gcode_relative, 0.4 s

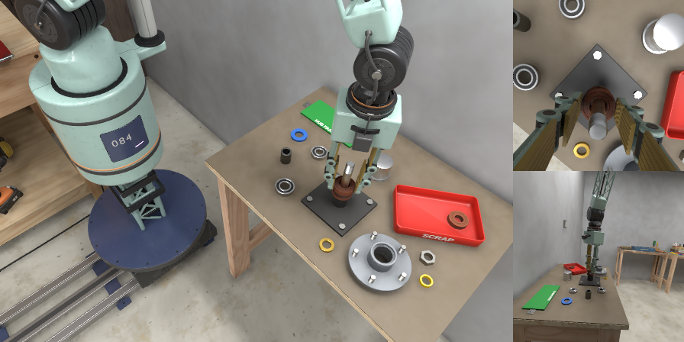R 675 314 100, 0 0 -100, 80 60 0, 51. Base. Camera 947 -194 805, -48 40 -78, 65 76 0

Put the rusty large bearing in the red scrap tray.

G91 G1 X0.2 Y-0.1 Z23.2 A0.1 B-0.1 C20.5 S41.0
